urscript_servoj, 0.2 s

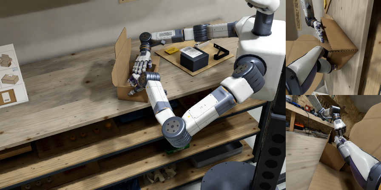R joints 62 27 -64 44 130 -85 -84, 595 -130 19, -25 44 -86, 1 89 46, 28, tips 51 105 74, 27 143 97, 4 153 102, -18 145 97, -40 120 89. L joints 53 39 -62 105 44 -49 -32, 613 84 54, 64 12 -76, -17 99 1, 6, tips 13 -37 126, 25 -59 127, 5 -58 127, -10 -43 56, -22 -41 51. Torso joints 693. Base. Camera 73 1402 1121, 27 -75 -61, -95 -32 -3
servoj([1.0844, 0.4701, -1.1167, 0.7637, 2.2738, -1.4911, -1.4619]) # right
rq_move(180) # right
set_thumb([0.051, 0.105, 0.074]) # right
set_index([0.027, 0.143, 0.097]) # right
set_middle([0.004, 0.153, 0.102]) # right
set_ring([-0.018, 0.145, 0.097]) # right
set_little([-0.040, 0.120, 0.089]) # right
servoj([0.9171, 0.6725, -1.0906, 1.8280, 0.7696, -0.8597, -0.5502]) # left
rq_move(238) # left
set_thumb([0.013, -0.037, 0.126]) # left
set_index([0.025, -0.059, 0.127]) # left
set_middle([0.005, -0.058, 0.127]) # left
set_ring([-0.010, -0.043, 0.056]) # left
set_little([-0.022, -0.041, 0.051]) # left
set_torso([0.693])
set_base([0.000, 0.000, 0.0000])

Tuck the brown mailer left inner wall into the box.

servoj([1.0831, 0.4539, -1.1188, 0.7267, 2.2764, -1.5071, -1.4690]) # right
rq_move(181) # right
set_thumb([0.050, 0.105, 0.074]) # right
set_index([0.027, 0.143, 0.096]) # right
set_ring([-0.018, 0.144, 0.098]) # right
set_little([-0.040, 0.123, 0.085]) # right
servoj([0.9115, 0.6672, -1.0984, 1.8110, 0.7793, -0.8490, -0.5621]) # left
rq_move(255) # left
set_thumb([0.023, -0.072, 0.109]) # left
set_index([0.020, -0.036, 0.117]) # left
set_middle([0.005, -0.040, 0.117]) # left
set_ring([-0.010, -0.042, 0.056]) # left
set_little([-0.022, -0.042, 0.051]) # left
set_base([0.000, 0.000, 0.0001])
